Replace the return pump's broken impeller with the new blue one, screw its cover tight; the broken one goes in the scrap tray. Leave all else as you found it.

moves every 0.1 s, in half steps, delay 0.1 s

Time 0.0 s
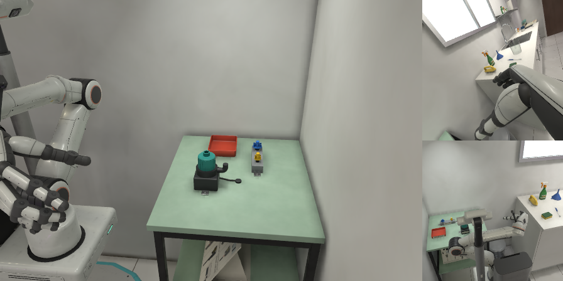C528 R428593378589545506508499400136t521485675i530648677m506649678r482650673l460647646e391591505

hold
R500496498
R500486498e500484500
R500470500e500468500
R500458500e500458500
R500448498e498456498
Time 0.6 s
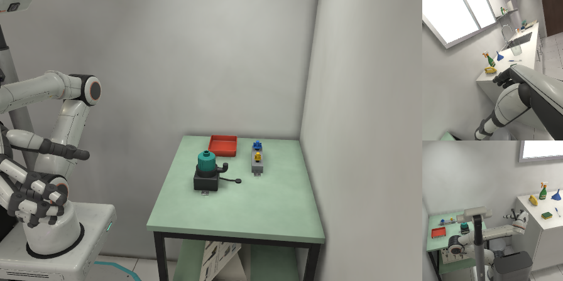C528 R428588378589545506508499400136t521485675i530648677m506649678r482650673l460647646e391588505

R502448498e498456498
R502458500e498460500
R500462500e500460500
R500458498e502458500
R500458498e500458500
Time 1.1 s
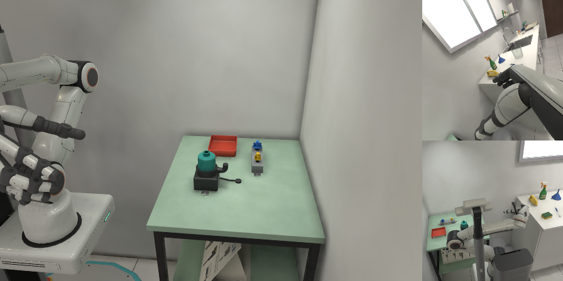C528 R428575378589546506508499400136t521485675i530648677m506649678r482650673l460647646e390576505

R500460498e500460500
R500462500e500460500
R500460498e500458500
R500466498e500460500
R502478498e500468502
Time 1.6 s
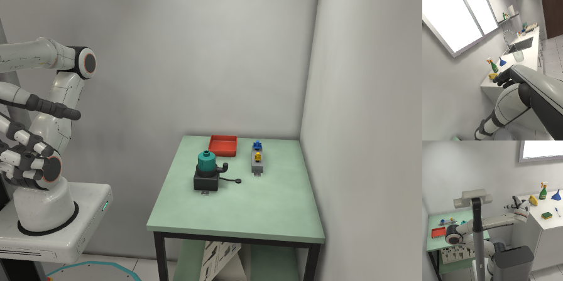C528 R428564378589546506508499400136t521485675i530648677m506649678r482650673l460647646e391565505

R502490500
hold
R500500498
hold
hold
hold
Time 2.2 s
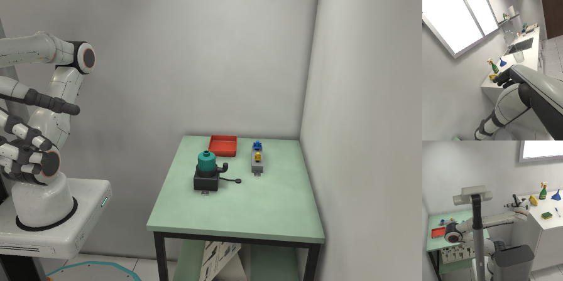C528 R429562378589545506508499400136t521485675i530648677m506649678r482650673l460647646e390561505

Ri501500500r500495501
Ri502500500m501500500r500467498l502482507
Ri503500500m502500500r502419471l506440504
Rm503500500r503417436l510413472
Rr503450428l508433436
Rr501488453l503471440
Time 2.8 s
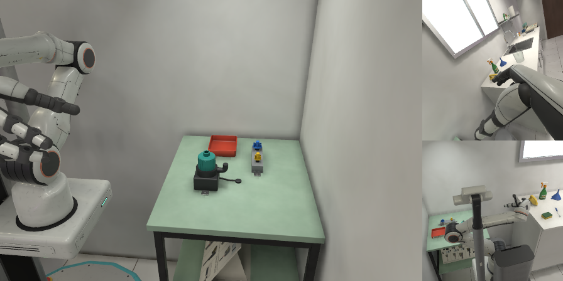C528 R429562378589545506508499400136t521484675i533648677m508649678r484560626l468567635e390561505

Ri501500500r501500483l500498467
Rr500501496l501500494
R502500502t500504501i500493501m500496500r500500498l501501496
R509504509502500504500t500509501i500488501m500491500r500500498
R516508519503502508500t500511501i500486500m500488500
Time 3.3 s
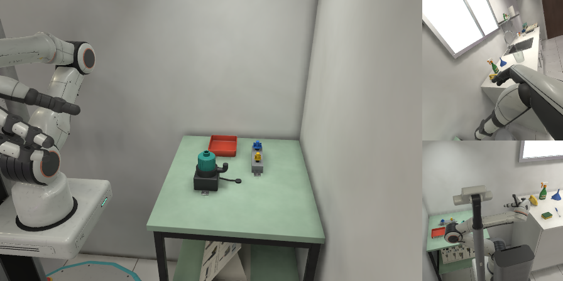C528 R429562379589546506508499400136t521487676i533643678m509647678r486557595l470555586e390561506

R520512526503502510500t500513500i500489500m500488500
R525514534503502512500t500512500i500488500m500488500
R525514534503502514500t500512500i500487500m500488500
R518508525501502510500t500513500i500488500m500488500
R509502511500502504500t500512500i500488500m500488500
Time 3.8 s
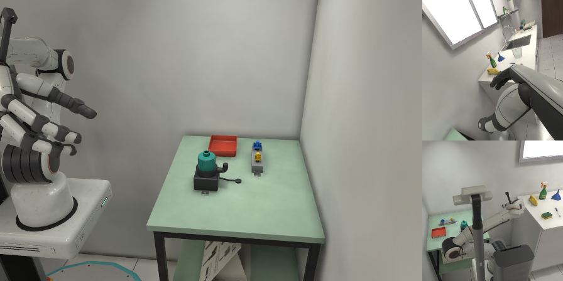C528 R435566387584554507506503400097t522506677i533622678m509627678r486557594l470555585e369569513

Rt500511500i500495500m500488500
Rt500509500i500495500m500495500
Rt500503500i500497500m500495500
Rt500503500m500496500
Rm500497500
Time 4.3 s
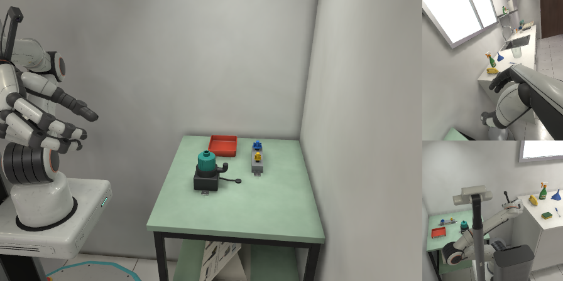C528 R435567388583555506505503400072t522520677i533612678m509614678r486557594l470555585e362571513

Rt500510499i500495499m500495499r500500497l500501497
Rt500502500i500498500m500499500r501500500l501500500
Rt500499500i500501500r500500501l500500501
R502500496
hold
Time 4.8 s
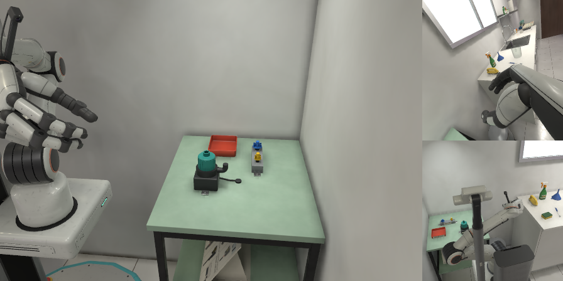C528 R435567388583555506505503400065t522523676i533610678m509610678r486557594l470556585e362571513

hold
hold
R499506490502498502500
R496512478508498503500
R493520462515496507500
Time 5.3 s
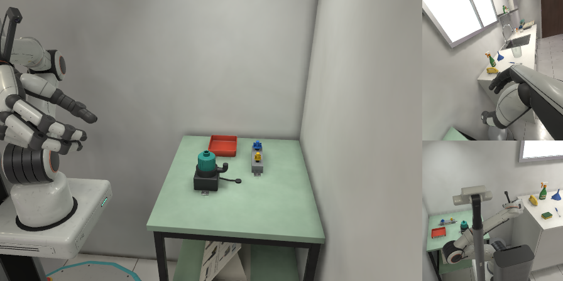C528 R435567386583556507506504400067t521522676i533611678m509610678r486557594l469556585e363569512

R490528451519494508500
R487536439523492510500
R484540431525492514500
R485542425527492516500
R489540425528492518500
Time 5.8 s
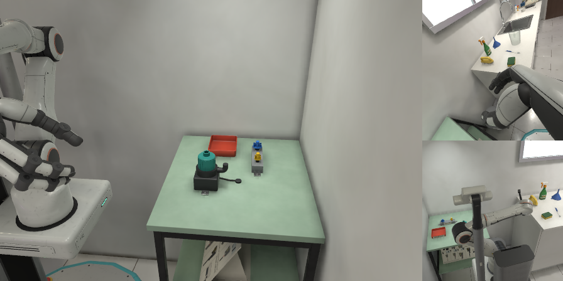C528 R431577373576560525511526404067t522522676i533611678m509610678r486557594l469556585e372549495

R495542422526494520500
R501544422522496524500
R514544429519498529500
R527542437513500533500
R542540454505504536500
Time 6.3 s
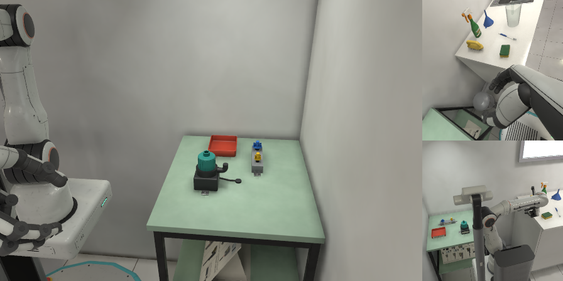C528 R430589353560568543507549413067t522522676i533611678m509611678r486557594l469556585e371531462

R554536473497506536500
R564530500491508533500
R572526522485508531500
R576520544480508528500
R571514558480508524500
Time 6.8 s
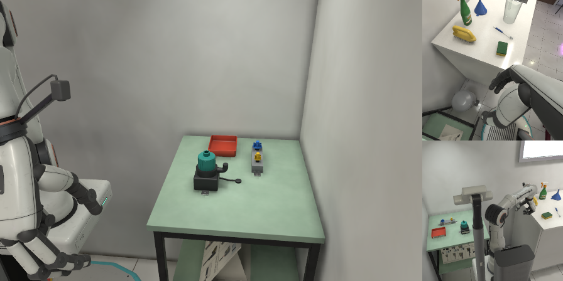C528 R445599351536586537486544411067t522522676i533611678m509611678r486557594l469556585e369528447

R568512570482506522500
R563510581486506519500
R560508589485506515500
R556508594487504513500
R553508598491504513500
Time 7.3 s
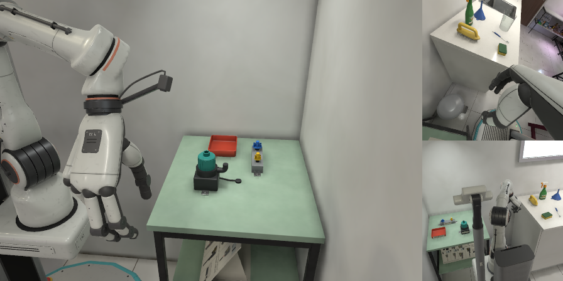C528 R463603371520596518473523406067t522522676i533611678m509611678r486557594l469556585e364528444

R548506596493502511500
R545506601493502511500
R541506601495502508500
R539508601497502508500
R537508601497502508500
